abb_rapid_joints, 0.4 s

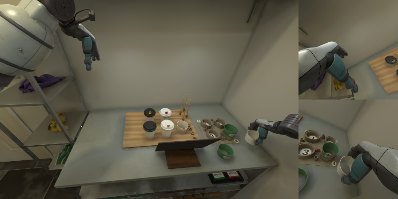R joints 79 94 -96 100 50 -37 60, 519 -719 133, 0 -1 -100, 88 -48 0, 75, tips 21 10 153, 34 106 155, 9 105 155. L joints 90 39 -47 100 56 -103 43, 742 196 562, 0 0 -100, -100 0 0, 119, tips 22 14 152, 30 -130 154, 6 -130 154. Torso joints 552. Base. Camera 137 -10 748, 81 -10 -58, -12 -99 0
T_ROB_R: MoveAbsJ [78.7,94.4,-95.9,100.4,49.5,-36.6,60.5], vmax, fine, tool0;
T_ROB_R: g_MoveTo 74.7;
T_ROB_R: Set_thumb [21.0,10.5,153.5];
T_ROB_R: Set_index [33.9,106.5,154.9];
T_ROB_R: Set_middle [9.4,104.8,154.9];
T_ROB_L: MoveAbsJ [89.9,38.9,-46.5,99.9,55.9,-103.0,42.9], vmax, fine, tool0;
T_ROB_L: g_MoveTo 119.0;
T_ROB_L: Set_thumb [21.5,13.6,151.9];
T_ROB_L: Set_index [29.9,-129.6,153.6];
T_ROB_L: Set_middle [5.8,-130.1,154.5];
Set_torso [552.3];
Set_base [0.0,0.0,0.0];

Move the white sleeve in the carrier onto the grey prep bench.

T_ROB_R: MoveAbsJ [77.8,94.7,-103.2,98.7,42.9,-27.3,64.7], vmax, fine, tool0;
T_ROB_R: g_MoveTo 74.2;
T_ROB_R: Set_thumb [22.2,10.6,153.5];
T_ROB_R: Set_index [33.9,106.7,154.9];
T_ROB_R: Set_middle [9.4,103.4,154.8];
T_ROB_L: MoveAbsJ [90.5,38.9,-46.4,100.1,56.0,-103.3,42.9], vmax, fine, tool0;
Set_torso [550.1];
Set_base [0.1,-0.1,0.0];
